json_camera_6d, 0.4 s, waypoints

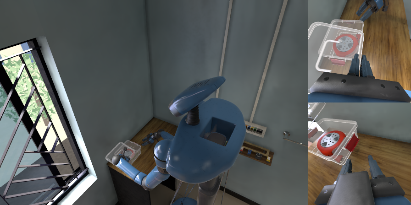R -108 402 2045, -78 49 38, 3 -58 82, 51. L -229 493 1787, 27 22 94, 84 42 -34, 10. Base. Camera 1571, -6 -81 -58
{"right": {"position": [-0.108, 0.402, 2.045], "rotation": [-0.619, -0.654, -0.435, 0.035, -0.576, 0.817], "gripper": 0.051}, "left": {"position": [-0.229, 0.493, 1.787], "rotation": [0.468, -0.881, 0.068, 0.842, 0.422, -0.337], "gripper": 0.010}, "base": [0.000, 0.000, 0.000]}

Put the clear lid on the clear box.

{"right": {"position": [-0.107, 0.403, 2.045], "rotation": [-0.620, -0.653, -0.435, 0.036, -0.577, 0.816], "gripper": 0.051}, "left": {"position": [-0.189, 0.452, 1.846], "rotation": [0.405, -0.912, 0.064, 0.845, 0.346, -0.408], "gripper": 0.000}, "base": [0.000, 0.000, 0.000]}
